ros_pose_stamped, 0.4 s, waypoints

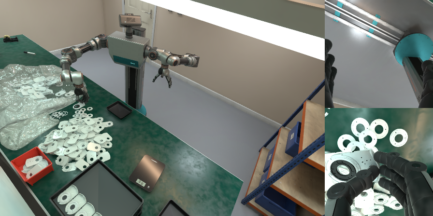R 659 -141 879, 0 0 -100, -92 39 0, 0, tips 0 -8 144, 23 2 145, 0 7 147, -23 5 146. L 344 426 1040, 0 0 -100, 0 -100 0, 126, tips 0 76 145, 23 -74 147, 0 -74 147, -23 -74 147. Base. Camera 1541 629 1833, -74 -10 -66, -25 96 14
right_pose: {position: {x: 0.6587, y: -0.1406, z: 0.8786}, orientation: {x: -0.551, y: 0.835, z: 0.001, w: 0.002}}
right_gripper: {position: 0.0000}
right_thumb: {thumb_x: 0.0000, thumb_y: -0.0080, thumb_z: 0.1443}
right_index: {index_x: 0.0230, index_y: 0.0021, index_z: 0.1454}
right_middle: {middle_x: 0.0000, middle_y: 0.0074, middle_z: 0.1466}
right_ring: {ring_x: -0.0230, ring_y: 0.0048, ring_z: 0.1458}
left_pose: {position: {x: 0.3439, y: 0.4263, z: 1.0402}, orientation: {x: -1.000, y: 0.000, z: 0.000, w: 0.001}}
left_gripper: {position: 0.1261}
left_thumb: {thumb_x: 0.0000, thumb_y: 0.0757, thumb_z: 0.1449}
left_index: {index_x: 0.0230, index_y: -0.0741, index_z: 0.1465}
left_middle: {middle_x: 0.0000, middle_y: -0.0741, middle_z: 0.1465}
left_ring: {ring_x: -0.0230, ring_y: -0.0741, ring_z: 0.1465}
base: {forward: 0.0000, left: 0.0000, turn_left: 0.000}

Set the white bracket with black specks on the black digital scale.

right_pose: {position: {x: 0.6589, y: -0.1398, z: 0.8786}, orientation: {x: -0.551, y: 0.835, z: 0.000, w: 0.002}}
right_thumb: {thumb_x: 0.0000, thumb_y: 0.0027, thumb_z: 0.1384}
right_index: {index_x: 0.0230, index_y: -0.0020, index_z: 0.1437}
right_middle: {middle_x: 0.0000, middle_y: -0.0023, middle_z: 0.1426}
right_ring: {ring_x: -0.0230, ring_y: 0.0002, ring_z: 0.1435}
left_pose: {position: {x: 0.3443, y: 0.4275, z: 1.0395}, orientation: {x: -1.000, y: 0.000, z: 0.000, w: 0.000}}
base: {forward: 0.0312, left: 0.0739, turn_left: 0.000}
